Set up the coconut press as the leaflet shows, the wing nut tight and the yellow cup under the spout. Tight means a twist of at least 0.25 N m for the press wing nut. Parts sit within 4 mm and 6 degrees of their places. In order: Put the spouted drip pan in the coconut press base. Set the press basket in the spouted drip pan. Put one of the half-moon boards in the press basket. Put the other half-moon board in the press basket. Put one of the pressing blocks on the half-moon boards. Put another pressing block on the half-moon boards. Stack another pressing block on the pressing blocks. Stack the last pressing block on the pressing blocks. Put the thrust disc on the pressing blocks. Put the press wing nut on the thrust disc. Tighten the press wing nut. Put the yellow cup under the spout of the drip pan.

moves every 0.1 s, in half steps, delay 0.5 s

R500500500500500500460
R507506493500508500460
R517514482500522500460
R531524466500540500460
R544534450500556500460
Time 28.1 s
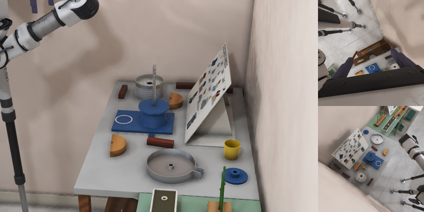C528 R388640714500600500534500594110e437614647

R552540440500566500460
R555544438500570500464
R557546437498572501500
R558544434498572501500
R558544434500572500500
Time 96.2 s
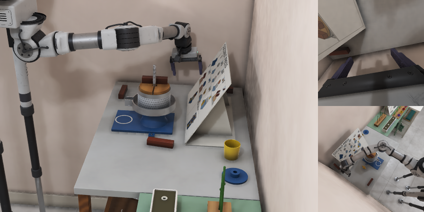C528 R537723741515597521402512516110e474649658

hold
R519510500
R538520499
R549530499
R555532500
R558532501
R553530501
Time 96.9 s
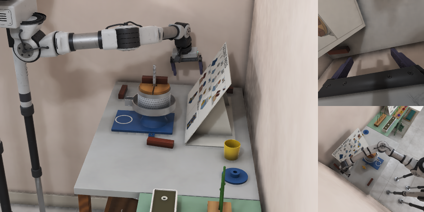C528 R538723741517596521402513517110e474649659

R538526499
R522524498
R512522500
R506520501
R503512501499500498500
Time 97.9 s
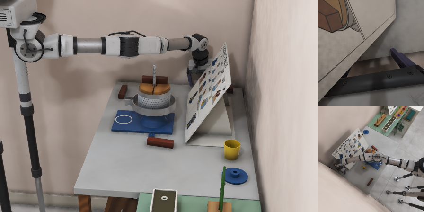C528 R556738741516596521402512517110e473665679

R500504500
hold
hold
R500504500
R497504499
R484504501501498502500
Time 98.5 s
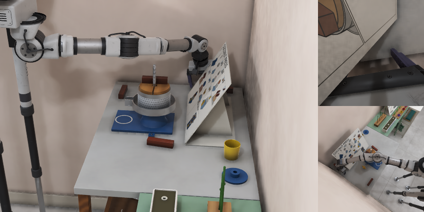C528 R556739741517596521402513517110e473665678

R466504503501496502500
R450506504499494503500
R438506504499492503500
R434506504499490503500
R434506504499490503500
R434506504500488504500
R435508502500486504500
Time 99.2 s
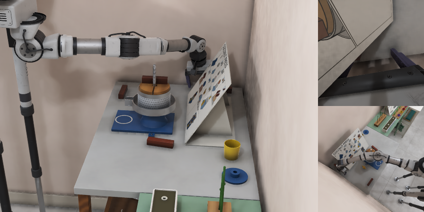C528 R552738741517596521402514515110e474662670

R435508502500486504500
R435508502500484504500
R432508501499484506500
R433510500499484506500
R441510500499486506500
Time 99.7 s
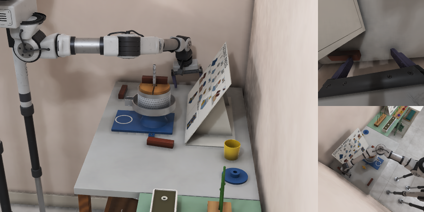C528 R535738742516596523401515506110e475656658

R452508500499488506500
R471496502
R488482500
R509472499502504506500
R526470495502510506500
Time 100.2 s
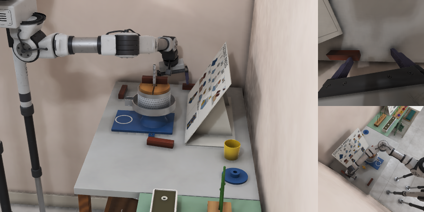C528 R519738742513596525402515492110e474652650

R547478491501516509500
R559484488501522513500
R563488488503524512500
R557490489504522509500
R545492492503516508500
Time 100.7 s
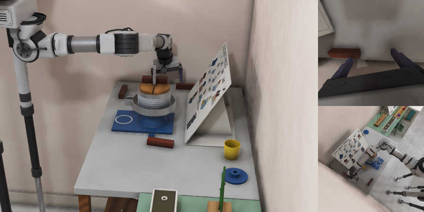C528 R516734742509596525401512490110e474650649

R530494495502512506500
R515498497
hold
hold
hold
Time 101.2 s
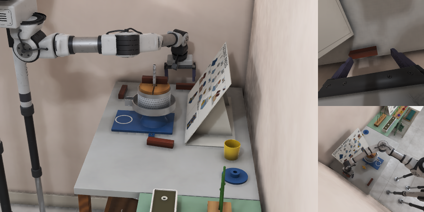C528 R532730739503597526401501511110e475654655

R502500499
hold
hold
hold
R505512504500496500500
R509524511500492500500
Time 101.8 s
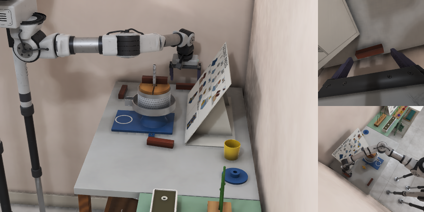C528 R534730739503597526401500513110e475654656

R509534513500492500500
R510536512499494498500
R506534510499496498500
R503526508
R500514504
hold
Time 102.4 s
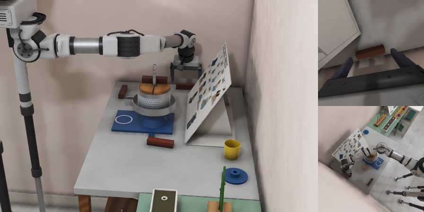C528 R535733740502597526400499509110e475658659

R500500500
hold
R500500500500500500460
R500500500500500500460
R500500500500500500460
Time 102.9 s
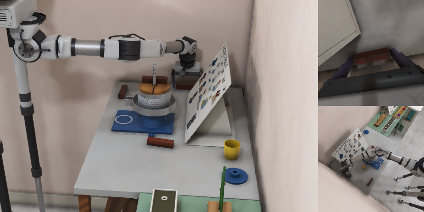C528 R536740742502597525400500507110e475662663

hold
R500500500500500500460
R500500500500500500490
R500500500500500500490
R500500500500500500490
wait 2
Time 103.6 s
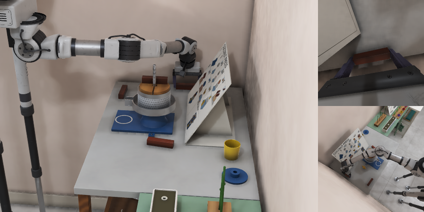C528 R536740742502597525400500507099e475662663

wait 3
R500480500
R498458497
R490438478
R481430455501500502500
R474428438
R469430430
R467430426
R466430425
R466430425
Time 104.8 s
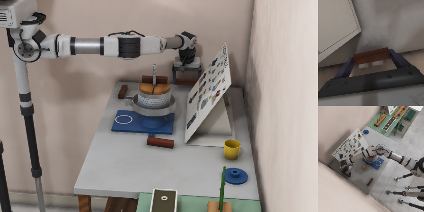C528 R534728737502597526400500507099e475654655

R467430426499500503500
R467430426
R467430426
R467430423e453466435
R468430425e452468440
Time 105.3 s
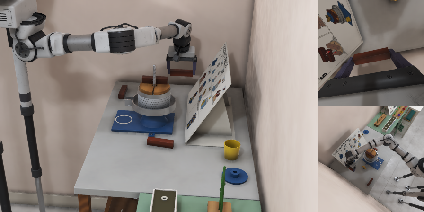C528 R526708718503596526400501507099e468640632

R468430425e451468446
R467430426e449470450
R467430426e450478451
R467430426499500503500e456500450
R468428425e456502454
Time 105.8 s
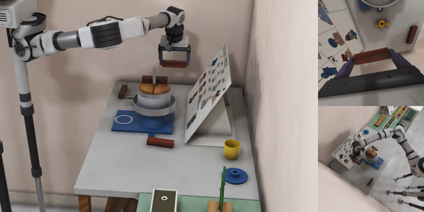C528 R518691699502597526400500508099e456630614

R468430425e451490460
R467434423e446482464
R467444419e443486463
R467480419e444504457
R468522425e447522455
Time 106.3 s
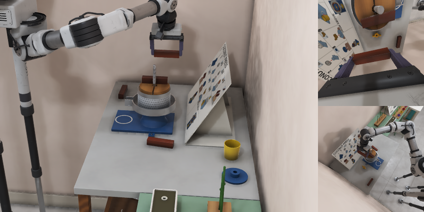C528 R509671679502597526400500508099e443625601

R478566447e463538462
R490592473498502501500e482546471
R498602489
R500594496
R499572498
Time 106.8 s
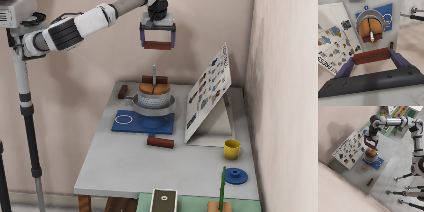C528 R500660658502597526400500508099e427625589

R500550500
R500524500
R500506500
hold
hold
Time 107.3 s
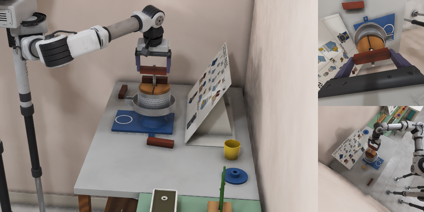C528 R498685652501597526400499508099e425636584

R500500500
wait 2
R500512504
R503524508499500498500
R503528508
R500526504
R499522503
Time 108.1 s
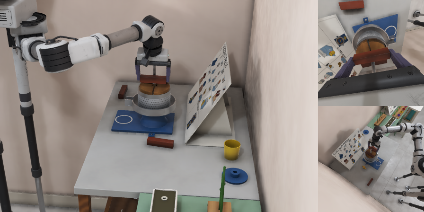C528 R498689652502597526400499509099e425638584

R500518500
R500510500
R499506498498500501500
hold
hold
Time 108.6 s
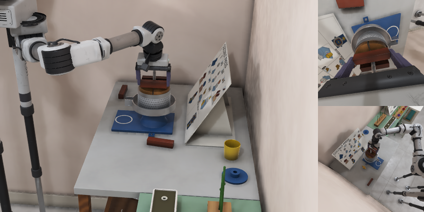C528 R498696654502597525400500508099e426640584

R500506500499500503511
hold
hold
hold
hold
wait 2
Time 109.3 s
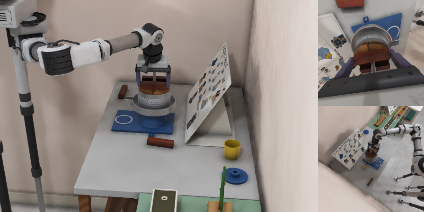C528 R498696654503597525400501508099e426640584

hold
hold
R500480500
R497460502500498500500
R485452521497490499500
R472460544496480500500
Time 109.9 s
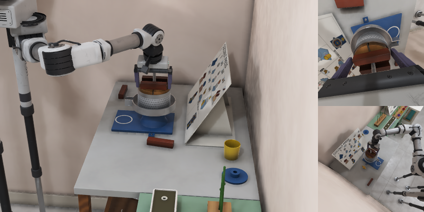C528 R498697654502597525400500508110e426641584

R456480569496468500500
R445502585494458499500e537496524
R444520591493454500500e551506531
R449530590492452498500
R458542589492450498500
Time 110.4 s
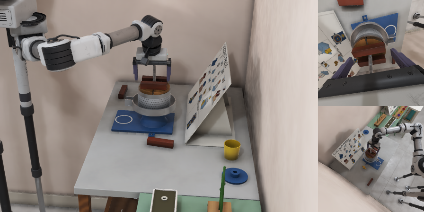C528 R495688659500597523400500501110e428635586

R466550588493448497500
R470554586493448497500
R470558583494448494500
R472562582496448493500
R473564579496448493500
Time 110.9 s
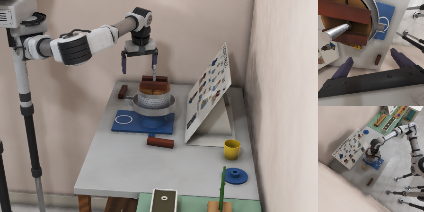C528 R481693682493599515409500458110e441635595

R473568577495446492500
R474570574495446492500
R476568570497450492500e543538577
R477564565499454491500
R483550551500462493500
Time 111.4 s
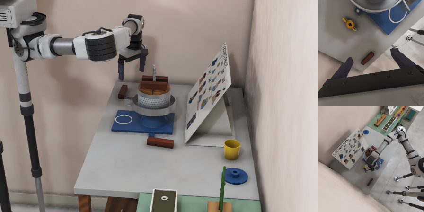C528 R473710705493600505440500420110e460641615

R489532535500474496500
R493516519499488498500
hold
hold
R501500497
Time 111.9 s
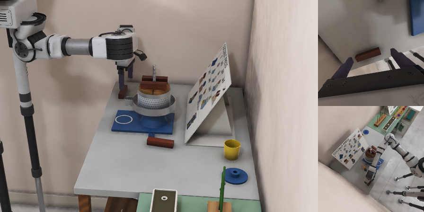C528 R467727723499600500482500402110e470649635

hold
hold
hold
R494510502
R488522503500498500500
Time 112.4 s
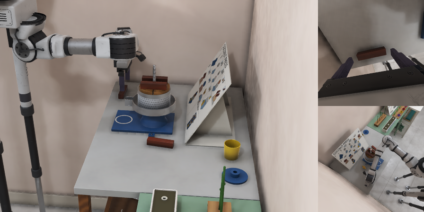C528 R466729726500600500487500401110e471650638

R488532503
R492534503
R494532502
R498526501
R500514500
R500504500
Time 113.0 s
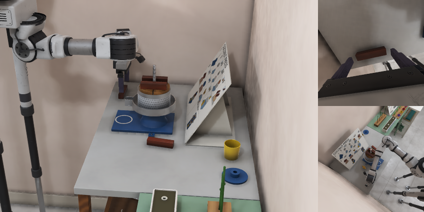C528 R464732726500600500488500401110e472652639

hold
hold
R500500500500500500460
R500500500500500500460
R500500500500500500460
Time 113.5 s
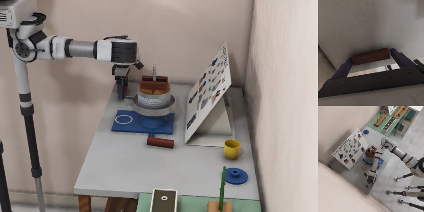C528 R463739726500600500488500401110e472655640

R500500500500500500460
R500500500500500500490
R500500500500500500490
R500500500500500500490
hold
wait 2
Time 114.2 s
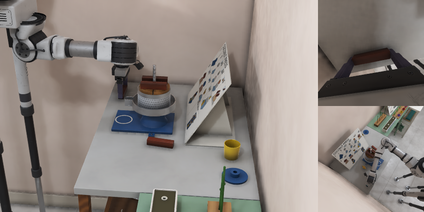C528 R463739726500600500488500401099e472655640

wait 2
R500482500
R502460499
R507440486
R512428471500498500500
R518422455
R524420444
R526422441501498502500
R527426438
R527430435498498501500
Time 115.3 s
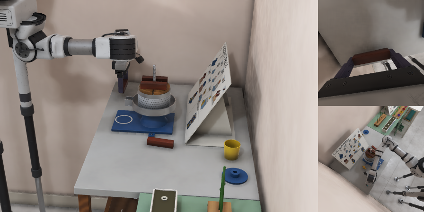C528 R466725722500600500489500401099e470648635

R527434431e459478441
R528438425
R528444422
R529448419
R530452417
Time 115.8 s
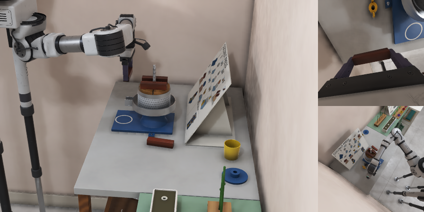C528 R473704705500600500490500400099e460637617

R532456413
R535462413500498500500
R537470417
R536480422
R528488439
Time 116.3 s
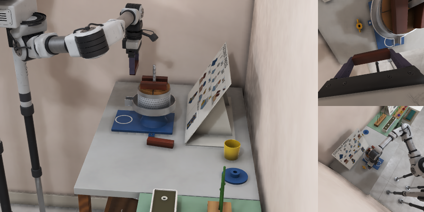C528 R480691685500600500490500400099e447633601

R519492459
R510496479
hold
hold
hold
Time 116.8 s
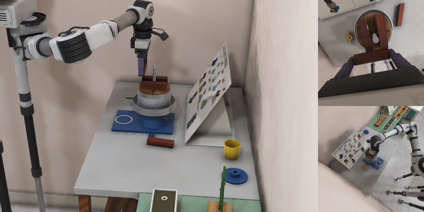C528 R489683664499600501491501400099e436634592

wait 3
R506512501
R512524500498500501500
R512528500
R507524500e506518498
R502520499
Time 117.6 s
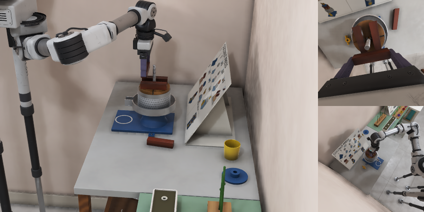C528 R490683661499600500491500400099e435634591

R500518500
R500512500
R500504500
R500504500500500500500
hold
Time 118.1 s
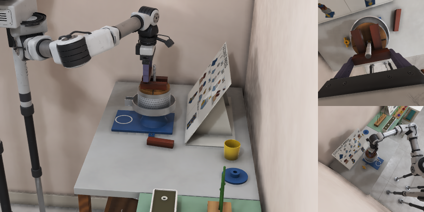C528 R492689661499600500491499400099e437637591

R500504500500500500511
hold
hold
hold
hold
hold
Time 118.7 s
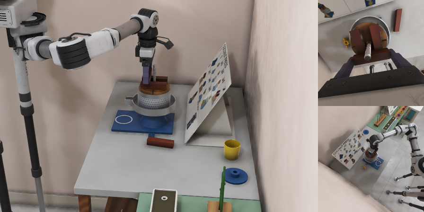C528 R492690661500600500491500400100e437638591

R500468500500500500460
R506442498500500500460
R536454486500504500460
R571486473500506500500
R590510463500508500460
R594522458499510498461
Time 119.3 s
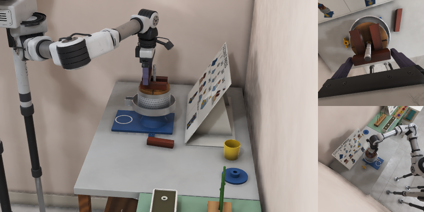C528 R492688661499600500491500400110e437637591

R586526449501510497500
R573534436501512497500
R544548424499512498500
R515560419499510498500
R490574428
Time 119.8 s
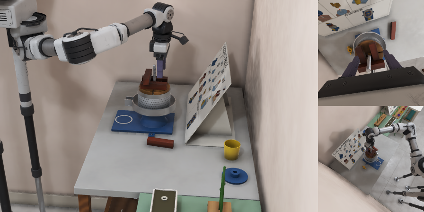C528 R510685654499600500485500401059e443636596

R473588444499502498500
R468592454e459550462
R467592457
R467588457
R470580460
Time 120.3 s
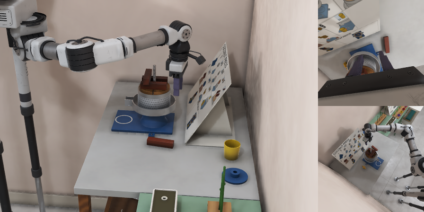C528 R519699635499600500477500403046e440644592

R476564470
R484544479
R491522489
hold
hold
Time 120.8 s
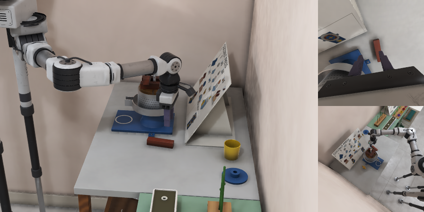C528 R511723623500600500476500403046e430656584

hold
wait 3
R505510497
R508524495
R507532496
R505534497
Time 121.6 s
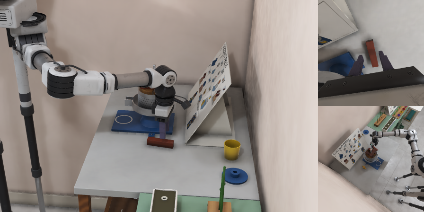C528 R509729621500600500476500403046e428659582

R505532497500502500500
R502526499
R500516500
hold
hold
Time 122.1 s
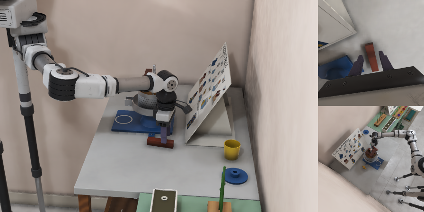C528 R510736620500600500476500403046e429662583

hold
R500498500500500500460
R500498500500500500460
R500500500500500500460
hold
R500500500500500500463
hold
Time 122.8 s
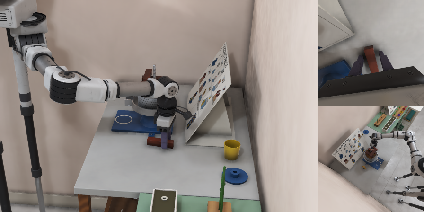C528 R510739620500600500475500403046e429664583

hold
hold
hold
hold
hold
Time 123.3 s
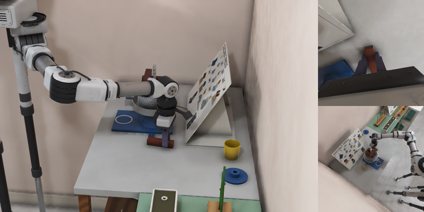C528 R510739620500600500475500403023e429664583

hold
R500480500
R503456501500502500500
R516432506500514500500
R531416515500526500500
R545408521500538500500
R550404525500544500500
R549404528500546500500
R547406532502548499500
R537408543502554499500e538462537
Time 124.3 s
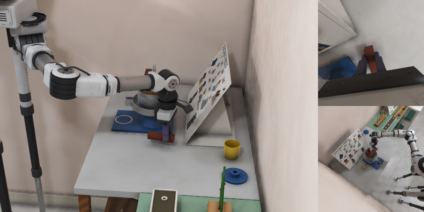C528 R514725621500600500466500406023e432657585

R526408555500556500500
R513414568500558500500
R498422575501560502500
R476434577501564502500
R452452574501564502500
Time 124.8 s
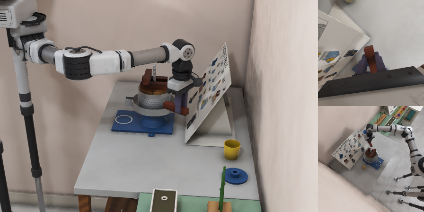C528 R525702628500600500431500427023e443644594

R430480557501558502500
R417506537501546502500
R426518519501532502500
R448518507503518501500
R475512502501508502500
